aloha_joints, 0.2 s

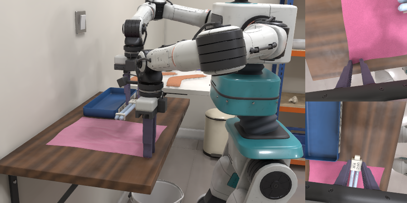R joints 102 20 -105 102 -80 78 5, 411 -48 71, -1 -1 -100, -97 26 1, 33. L joints 94 60 -108 127 83 -77 53, 352 240 13, 0 0 -100, -24 -97 0, 24. Torso joints 370. Base. Camera 349 1154 434, 0 -96 -29, -100 0 2
[1.647, 1.050, -1.890, 2.216, 1.445, -1.348, 0.927, 0.19, 1.781, 0.355, -1.827, 1.788, -1.403, 1.364, 0.080, 0.26, 0.370, 0.000, 0.000, 0.000]

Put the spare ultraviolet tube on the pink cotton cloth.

[1.643, 1.049, -1.892, 2.213, 1.443, -1.345, 0.926, 0.19, 1.758, 0.210, -1.805, 1.632, -1.397, 1.373, 0.066, 0.21, 0.370, 0.000, 0.000, 0.000]
